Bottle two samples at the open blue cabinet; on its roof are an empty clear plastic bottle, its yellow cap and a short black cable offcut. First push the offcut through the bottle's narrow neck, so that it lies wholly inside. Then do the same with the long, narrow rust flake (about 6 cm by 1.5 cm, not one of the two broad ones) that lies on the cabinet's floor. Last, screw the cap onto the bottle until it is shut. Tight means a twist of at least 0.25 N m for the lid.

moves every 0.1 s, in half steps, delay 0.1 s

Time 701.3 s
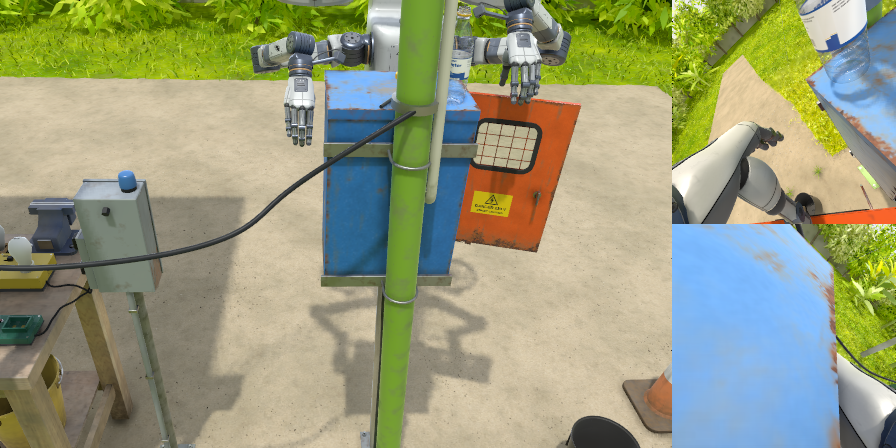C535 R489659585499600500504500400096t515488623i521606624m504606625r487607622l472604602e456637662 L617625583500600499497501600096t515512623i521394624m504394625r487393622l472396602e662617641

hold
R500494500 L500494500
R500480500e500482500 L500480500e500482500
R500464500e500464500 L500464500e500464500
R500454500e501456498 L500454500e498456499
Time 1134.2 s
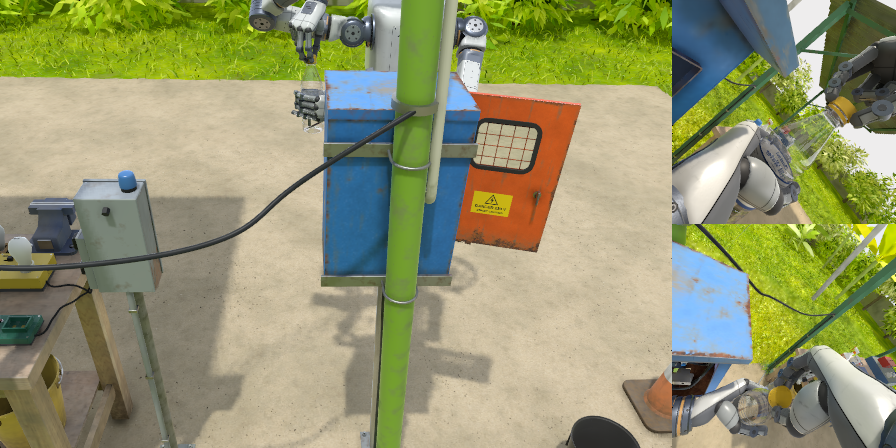C535 R492622622500600499443500418022t511525624i524560624m507564625r490543556l478542551e455606677 L484649627415496553552510585018t516478623i520438623m504452623r488443621l473412609e603663632

Rt517535486
hold
R500500500500506500500
R500500500500520500500t518535485m498480490
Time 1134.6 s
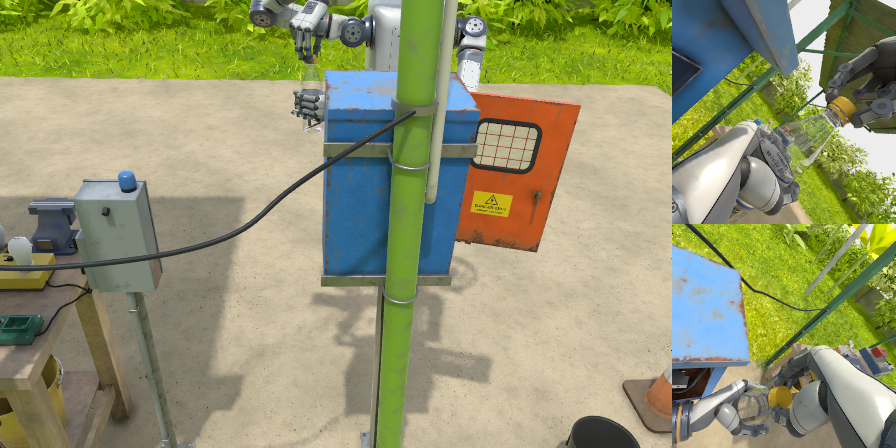C535 R491622622500600499442500419022t511525624i524560624m507564625r490543556l478542551e456605677 L484649627415496553553510584018t516477623i520437624m505451624r488443621l473412609e603662632

R500500500501532498500
R500500500501526498500e512462507
Rt511533487i498489496
Rt491514495i499491497m499489496
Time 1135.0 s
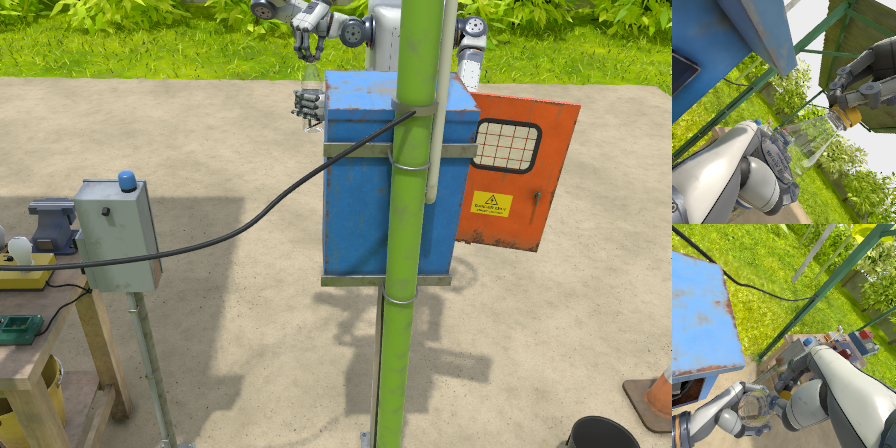C535 R491622622500600499429500429000t530548616i521552621m506554621r490543556l478542551e457599678 L484648627415496553552512585018t514478623i520439623m505451624r488443621l473411609e603663633

Rt490509498i499490497m499491497 Lt503487498i500501500m499503498l499502501
Rt490510497i499488496m499490497
R502500501t492512495i499486495m499488495
Rt492513494 Lt503486499i500501500m500502500l500501500
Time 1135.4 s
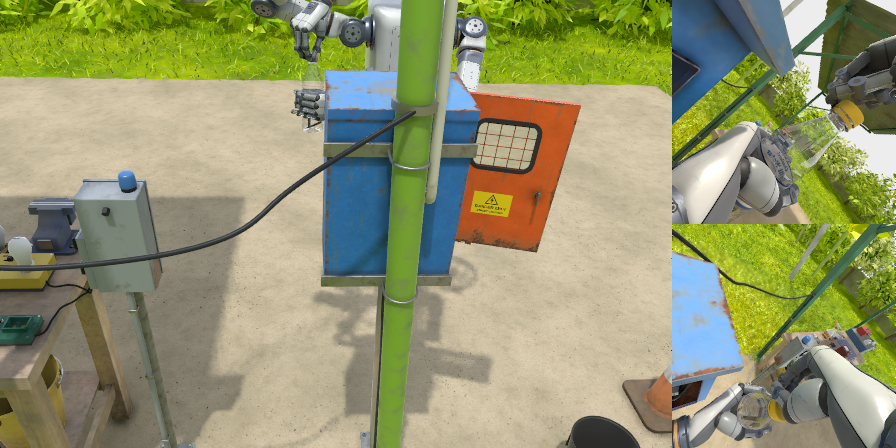C535 R491622622500600499429500430000t528549617i522553623m505552622r490543556l478542551e457599678 L484649627415496552551513585019t514479623i520439623m504452623r488443621l472410609e603664633

R502500501502498501500t492514493i498485494m500488494 L499502494504500498500
Rt491515493i497484494 Ll500501500
R502500504t491514493i496485494m501490495 Lt502484498l499500500
Rt490508496i495488496m498493497r500501498l500501498 Ll499499500
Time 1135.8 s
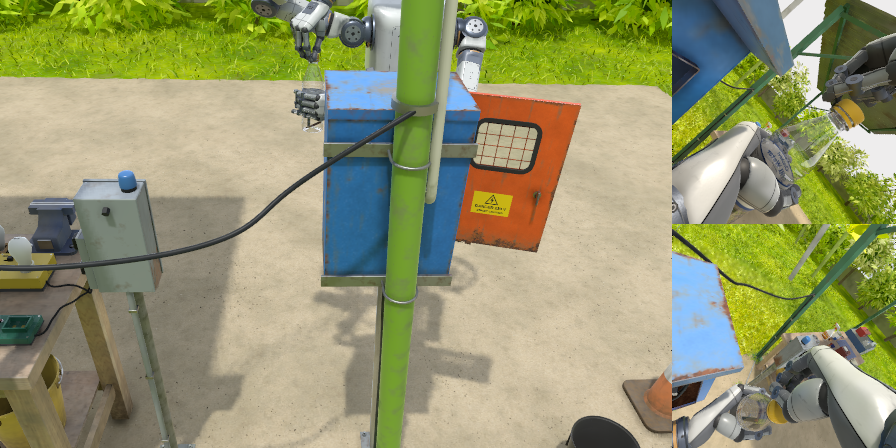C535 R491621622500600499429499429000t529548619i528553625m508549622r490543556l478542551e458598678 L484649627415496552551514585021t516481624i521439624m504452624r488443621l473410609e603664633

Rt488501500i494492498m498496500 Li500501500
Rt489492502i500496499m498499501r500501498e498506493 Li500501500
Rt490493502r499500500l500500501 Lt503485498i500501500
Rt492506497i498489496m499492496r500499502l501499503
